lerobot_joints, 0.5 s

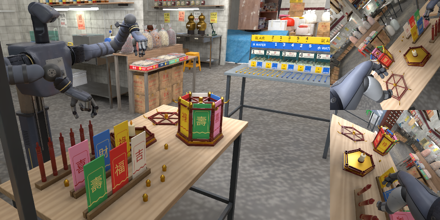R joints 108 74 -106 121 85 -52 15, 482 -251 235, 1 0 -100, 82 57 0, 50, tips 15 15 125, 24 79 125, 6 80 125, -10 40 66, -21 40 59. L joints 92 77 -54 111 101 -89 7, 448 338 413, 0 0 -100, -87 50 0, 40, tips 15 -19 125, 24 -75 126, 6 -74 125, -10 -40 66, -22 -39 59. Torso joints 729. Base. Camera 1222 -1136 652, -36 87 -34, 93 38 -1
{"right_j1.pos": 107.6, "right_j2.pos": 73.7, "right_j3.pos": -106.1, "right_j4.pos": 121.5, "right_j5.pos": 85.1, "right_j6.pos": -51.9, "right_j7.pos": 15.4, "right_grip.pos": 52, "right_thumb_x.pos": 14.8, "right_thumb_y.pos": 14.6, "right_thumb_z.pos": 124.5, "right_index_x.pos": 23.9, "right_index_y.pos": 78.9, "right_index_z.pos": 125.3, "right_middle_x.pos": 6.2, "right_middle_y.pos": 79.8, "right_middle_z.pos": 125.0, "right_ring_x.pos": -10.0, "right_ring_y.pos": 40.2, "right_ring_z.pos": 65.9, "right_little_x.pos": -21.1, "right_little_y.pos": 39.6, "right_little_z.pos": 59.0, "left_j1.pos": 92.3, "left_j2.pos": 77.4, "left_j3.pos": -54.1, "left_j4.pos": 110.5, "left_j5.pos": 101.0, "left_j6.pos": -88.5, "left_j7.pos": 7.1, "left_grip.pos": 42, "left_thumb_x.pos": 14.6, "left_thumb_y.pos": -19.4, "left_thumb_z.pos": 124.7, "left_index_x.pos": 23.9, "left_index_y.pos": -74.5, "left_index_z.pos": 125.6, "left_middle_x.pos": 6.1, "left_middle_y.pos": -74.1, "left_middle_z.pos": 125.3, "left_ring_x.pos": -9.9, "left_ring_y.pos": -40.0, "left_ring_z.pos": 66.3, "left_little_x.pos": -21.5, "left_little_y.pos": -39.0, "left_little_z.pos": 59.4, "t1.pos": 729.4, "forward.pos": 0.0, "left.pos": 0.0, "turn_left.pos": 0.0}

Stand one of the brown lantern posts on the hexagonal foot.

{"right_j1.pos": 108.9, "right_j2.pos": 92.1, "right_j3.pos": -101.1, "right_j4.pos": 120.8, "right_j5.pos": 89.8, "right_j6.pos": -60.2, "right_j7.pos": 5.4, "right_grip.pos": 52, "right_thumb_x.pos": 14.9, "right_thumb_y.pos": 14.6, "right_thumb_z.pos": 124.5, "right_index_x.pos": 23.9, "right_index_y.pos": 78.5, "right_index_z.pos": 125.3, "right_middle_x.pos": 6.2, "right_middle_y.pos": 79.8, "right_middle_z.pos": 125.0, "right_ring_x.pos": -10.1, "right_ring_y.pos": 40.3, "right_ring_z.pos": 65.3, "right_little_x.pos": -21.5, "right_little_y.pos": 39.5, "right_little_z.pos": 58.4, "left_j1.pos": 92.3, "left_j2.pos": 77.4, "left_j3.pos": -54.1, "left_j4.pos": 110.5, "left_j5.pos": 101.0, "left_j6.pos": -88.6, "left_j7.pos": 7.1, "left_grip.pos": 42, "left_thumb_x.pos": 14.7, "left_thumb_y.pos": -19.3, "left_thumb_z.pos": 124.7, "left_index_x.pos": 24.1, "left_index_y.pos": -74.3, "left_index_z.pos": 125.9, "left_middle_x.pos": 6.1, "left_middle_y.pos": -74.3, "left_middle_z.pos": 125.3, "left_ring_x.pos": -10.3, "left_ring_y.pos": -40.2, "left_ring_z.pos": 65.8, "left_little_x.pos": -21.3, "left_little_y.pos": -39.0, "left_little_z.pos": 59.3, "t1.pos": 729.4, "forward.pos": -0.1, "left.pos": 0.0, "turn_left.pos": 0.0}
